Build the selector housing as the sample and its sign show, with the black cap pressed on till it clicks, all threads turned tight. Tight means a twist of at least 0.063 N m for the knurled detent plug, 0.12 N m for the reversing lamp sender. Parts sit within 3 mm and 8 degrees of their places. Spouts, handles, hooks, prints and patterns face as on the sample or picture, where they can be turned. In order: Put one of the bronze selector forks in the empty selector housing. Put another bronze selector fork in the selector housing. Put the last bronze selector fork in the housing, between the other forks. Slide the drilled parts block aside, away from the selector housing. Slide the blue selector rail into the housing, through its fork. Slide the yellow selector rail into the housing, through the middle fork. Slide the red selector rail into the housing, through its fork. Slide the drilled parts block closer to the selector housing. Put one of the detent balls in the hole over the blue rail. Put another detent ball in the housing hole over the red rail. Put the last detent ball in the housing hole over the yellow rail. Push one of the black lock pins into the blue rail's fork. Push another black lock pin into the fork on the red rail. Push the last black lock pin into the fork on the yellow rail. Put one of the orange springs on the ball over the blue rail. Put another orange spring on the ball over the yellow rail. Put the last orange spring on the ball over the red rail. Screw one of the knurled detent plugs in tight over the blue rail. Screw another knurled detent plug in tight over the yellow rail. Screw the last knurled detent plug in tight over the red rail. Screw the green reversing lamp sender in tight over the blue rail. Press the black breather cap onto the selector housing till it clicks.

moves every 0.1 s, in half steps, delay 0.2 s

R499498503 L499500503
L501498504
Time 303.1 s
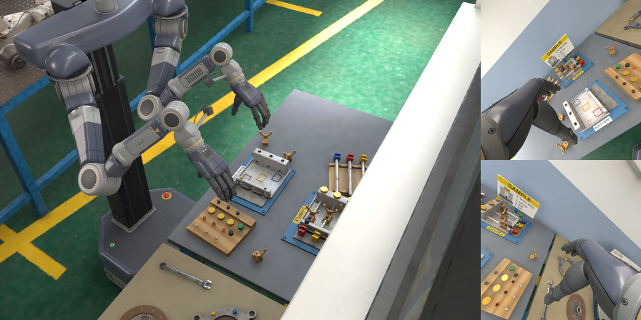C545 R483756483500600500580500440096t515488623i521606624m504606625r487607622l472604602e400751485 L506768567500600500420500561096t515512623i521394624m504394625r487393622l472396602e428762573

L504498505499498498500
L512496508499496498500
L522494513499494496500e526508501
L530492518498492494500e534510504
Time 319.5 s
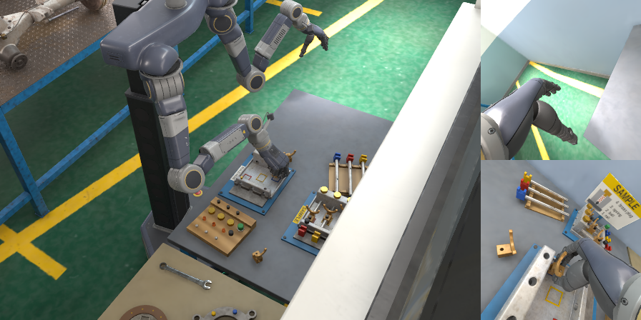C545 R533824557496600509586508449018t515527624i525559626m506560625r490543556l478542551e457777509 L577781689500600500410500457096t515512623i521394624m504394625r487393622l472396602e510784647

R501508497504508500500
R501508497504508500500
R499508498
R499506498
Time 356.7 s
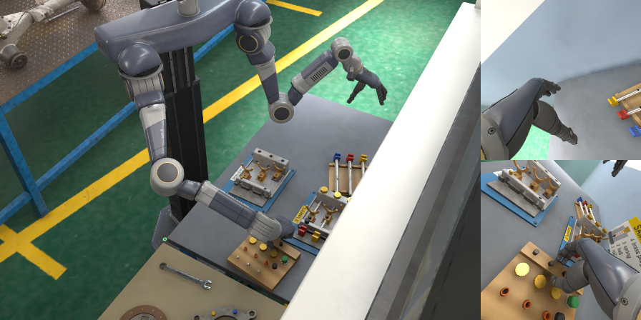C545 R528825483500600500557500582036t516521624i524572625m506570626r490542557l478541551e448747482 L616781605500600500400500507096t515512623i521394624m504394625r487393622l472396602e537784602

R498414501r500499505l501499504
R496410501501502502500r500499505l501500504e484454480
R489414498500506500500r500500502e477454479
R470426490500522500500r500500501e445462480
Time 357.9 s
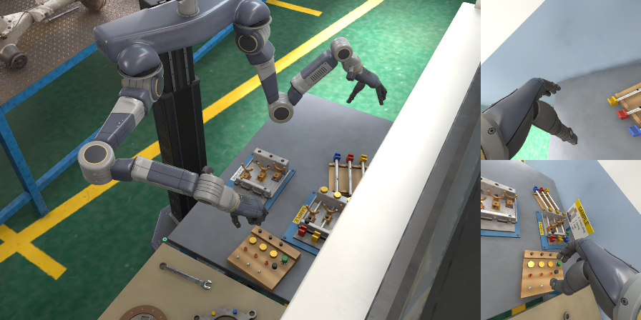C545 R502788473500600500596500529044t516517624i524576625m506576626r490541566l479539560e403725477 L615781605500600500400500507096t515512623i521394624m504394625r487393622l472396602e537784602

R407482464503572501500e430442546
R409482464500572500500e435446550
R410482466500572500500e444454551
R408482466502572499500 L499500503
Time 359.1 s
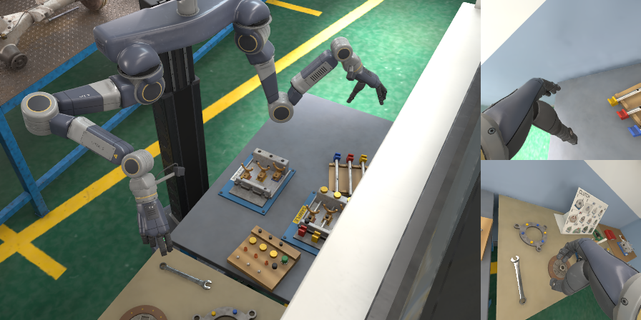C545 R444779449500600500528500404044t516517624i524576625m506576626r490541566l479539560e366708506 L616780605500600500400500507096t515512623i521394624m504394625r487393622l472396602e537784601

R496504500501504502500
hold
hold
hold
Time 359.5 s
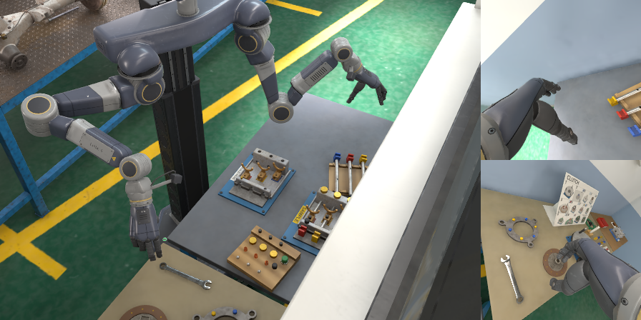C545 R440781447500600500517500401044t516517624i524576625m506576626r490541566l479539560e366710506 L616781604500600500400500507096t515512623i521394624m504394625r487393622l472396602e537784601

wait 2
Li501500500r500508501l500501501
Li502500500m501500500r500538496l502520507
Li502500500m502500500r502562471l505552498
Lr502552451l507562471
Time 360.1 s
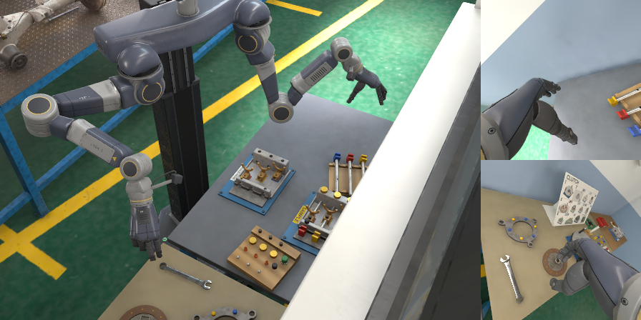C545 R440781448500600500517500401044t516517624i524576625m506576626r490541566l479539560e366710506 L616781604500600500400500507096t515512623i522395624m504394625r487408623l472401605e537784601

Lr503525452l505539452
Ll502512463
Lr500500491l500499484
Lr500500498
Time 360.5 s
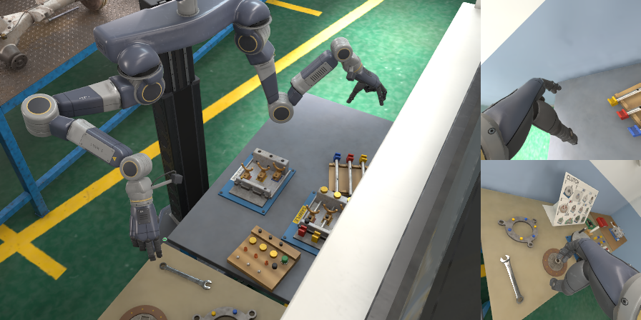C545 R440781448500600500517500401044t516517624i524576625m506576626r490541566l479539560e366710506 L616781604500600500400500507096t515512623i523394624m506394625r490460571l479462569e537784601

L497498497t500492501i500511501m500508500l500500498
L492494490501500502500t500488501i500515501m500512500r500500499
L481500473500502504500t500487501i501513500m500512500
L466514451500504506500t500488500i501511500m500512500
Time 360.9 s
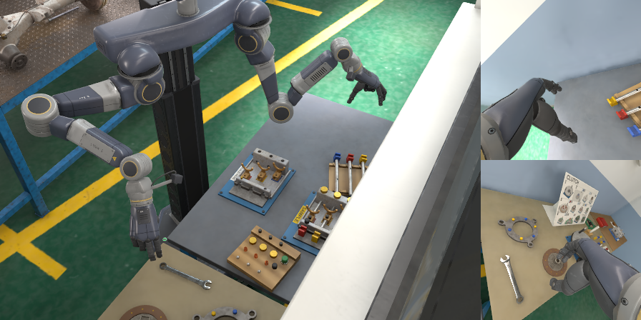C545 R440781448500600500517500401044t516517624i524576625m506576626r490541566l479539560e366710506 L615780604500600500400500507092t515507624i523402626m506399625r490460567l478461561e537784601

L456530435501504508500t500487500i500512500m500512500
L453542426502504510500t500488500i500512500m500512500
L452548424500504511500t500488500i500512500m500512500
L450552425500504511500t500490500i500512500m500512500
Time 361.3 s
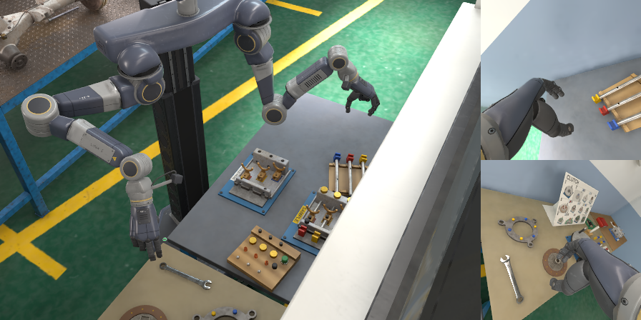C545 R440781448500600500517500401044t516517624i524576625m506576626r490541566l479539560e366710506 L607785592494600501401494509060t515491624i524418625m506415625r490460566l478461560e532786601

L451556427500504511500t500491500i500505500m500512500
L454560430500504511500t500492500i500504500m500505500
L459566436501504508500t500497500i500502500m500504500
L465572447500502506500t500497500
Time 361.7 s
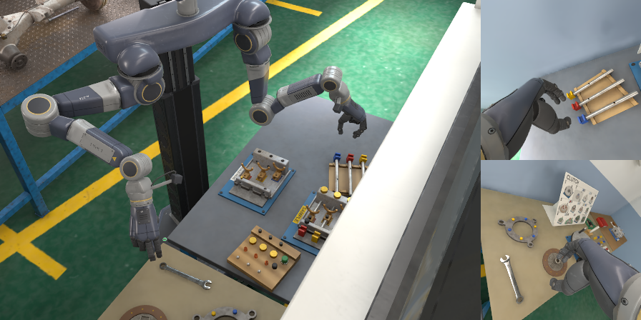C545 R440781448500600500517500401044t516517624i524576625m506576626r490541566l479539560e366710506 L597797575487599502402486512034t515479624i524430625m506430625r490460566l478461560e522788603

L476576464500502506500t500495499i500504499m500504499l501500499
L489578483t500498500i500501500m500501500
L496568495
L499544503
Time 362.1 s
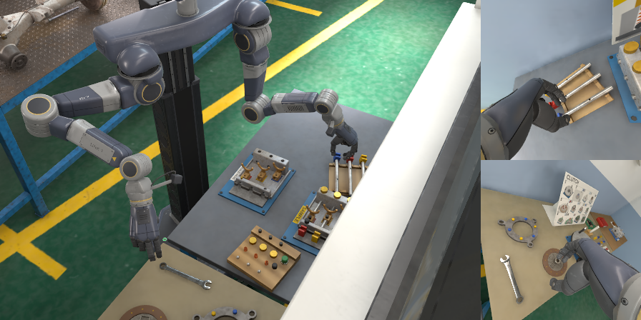C545 R440781447500600500517500401044t516517624i524576625m506576626r490541566l479539560e366710506 L590813565481598503403481514025t515473624i524434625m506433625r490460566l479461560e516789607

L499524503i500499500
L501510502
L501502502
hold
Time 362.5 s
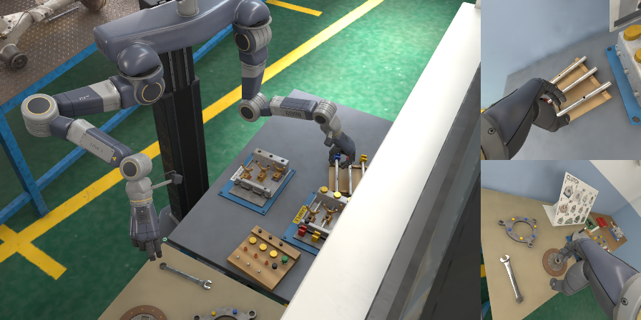C545 R440781448500600500517500401044t516517624i524576625m506576626r490541566l479539560e366710506 L589822564481598503403481514027t515474624i524432625m506433625r490460566l479461559e512789610

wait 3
L501500504
hold
hold
L501500502
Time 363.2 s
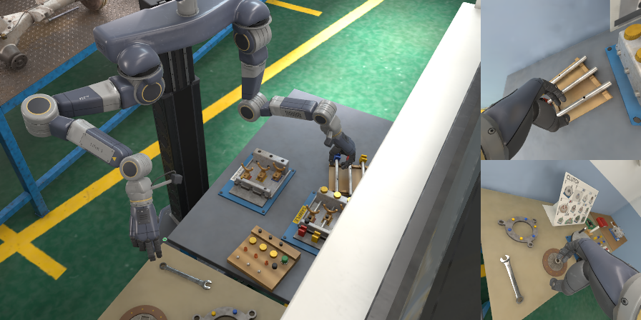C545 R440781448500600500517500401044t516517624i524576625m506576626r490541566l479539560e366710506 L590822565482598503403481514027t515474625i524432625m506433625r490460566l479461559e512789610

hold
L501502502
L501510504
L500518506499498503500
L500524506500498504500
L502526506
L501524504
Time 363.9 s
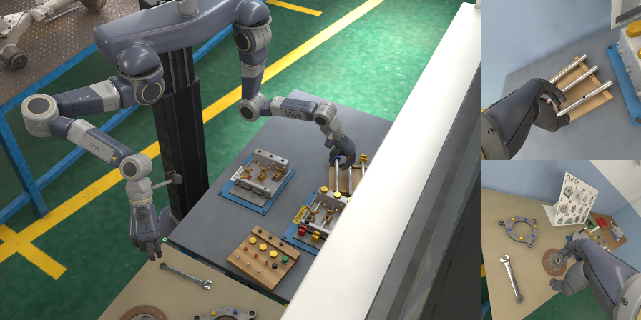C545 R440781448500600500517500401044t516517624i524576625m506576626r490541566l479539560e366710506 L590825565480598503403480513027t515474625i524432625m506433625r490460566l479461559e512789610

L501520502t500495500i500504500m500504500
L501510502i500505500m500505500
L499504503t500495500i500505500m501505500
Lt500495500i500505500m501505500
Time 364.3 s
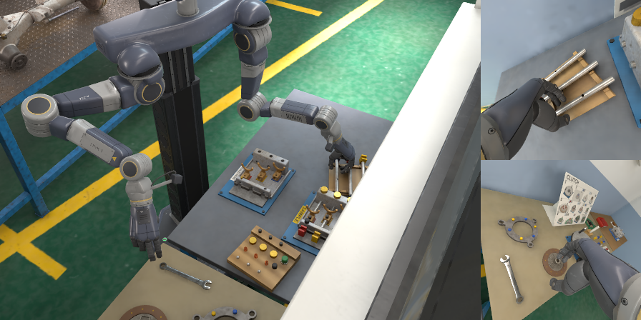C545 R440781448500600500517500401044t516517624i524576625m506576626r490541566l479539560e366710506 L590829565480598503403479513022t515472625i524434625m506436625r490460566l479461559e511789611

Lt500495500i500505500m500505500
Lt500495500i500505500m500505500
Lt500500499i500505500m500501500
Lt500497499i500501499m500502499
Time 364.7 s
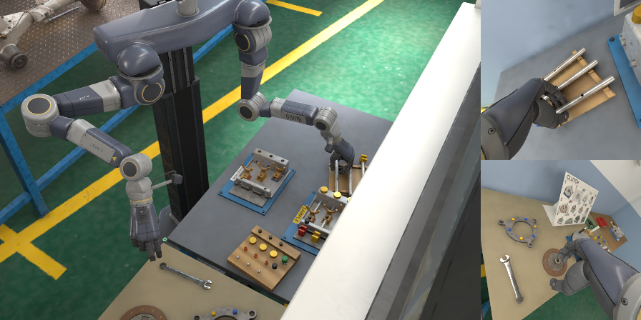C545 R440781447500600500517500401044t516517624i524576625m506576626r490541566l479539560e366710506 L590830566480598503403479513012t515467625i524440625m507440626r490460566l479461559e511789611

L501500502t501489497i499504499m499505498r500499499
Lt502481494i498506497m499508496r500500497l500500498
L501496502t502478492i498509496m499510495l501500497
L501486502t502480492i498510496r500500497
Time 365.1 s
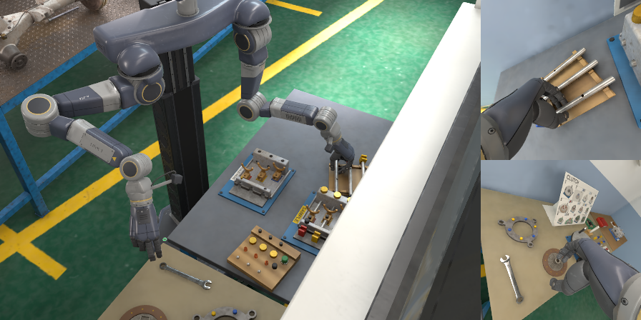C545 R440781448500600500517500401044t516517624i524576625m506576626r490541566l479539560e366710506 L590830566480598503403479513010t515466624i524442625m506442626r490460566l479461559e511789611

L501470502r500500497l501499497
L501450502t502481493r500500497
L500432500r500500497l500500498
L494422496500508500500r500499497l500500498
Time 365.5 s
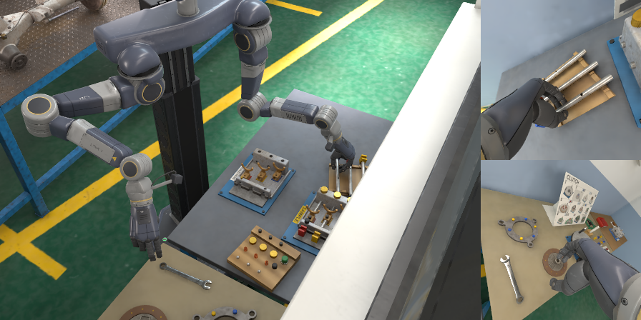C545 R440781447500600500517500401044t516517624i524576625m506576626r490541566l479539560e366710506 L590827566480598503403479513007t515464624i524441625m506442625r490460562l479461556e512789611

L483426489499518498500
L464444477499538496500
L447464467498558494500r500499498l500499498
L438480461495568493500
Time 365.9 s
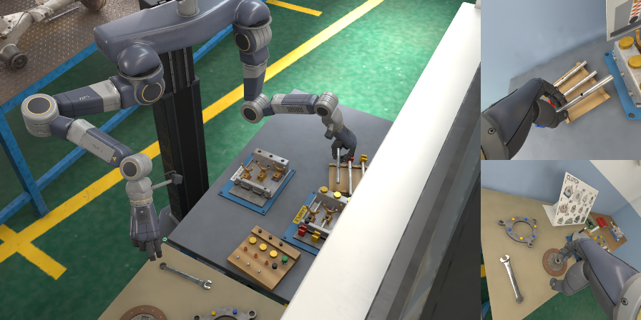C545 R440781448500600500517500401044t516517624i524576625m506576626r490541566l479539560e366710506 L589812564481598504404480519008t515464624i524441625m506442625r490460558l479460553e515789608

L437490458495570493500
L435498458494570496500t501481493r499499499l500499499
L436502460494570496500
L438502459492572495500
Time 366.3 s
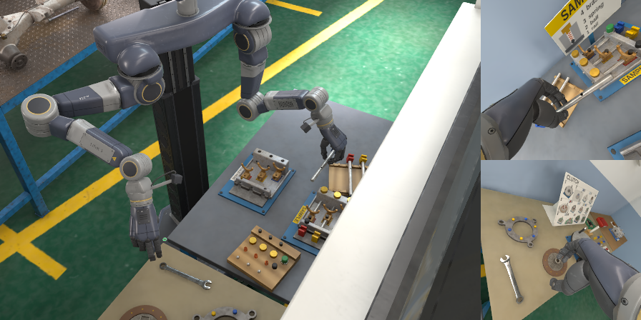C545 R440781448500600500517500401044t516517624i524576625m506576626r490541566l479539560e366710506 L576807556489599509423486562008t515464624i524441625m506442625r491459557l479459551e511789612

L438504459492572497500
L438504459491570499500
L438504461491570499500
L438504461491570499500
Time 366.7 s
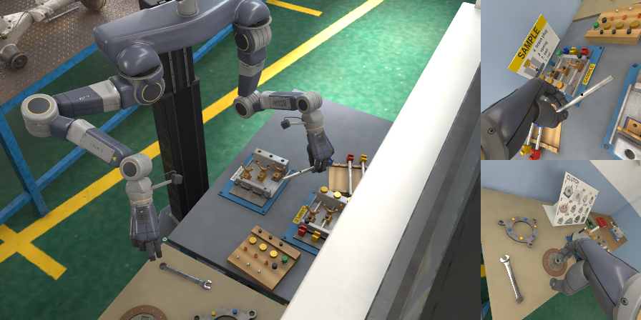C545 R440781447500600500517500401044t516517624i524576625m506576626r490541566l479539560e366710506 L561808545498600508472492596008t515464624i524442625m506442625r490458556l478459551e508789615

L438504461490570502500
L438504461491570504500
L438504461493570503500
L440504461493570505500
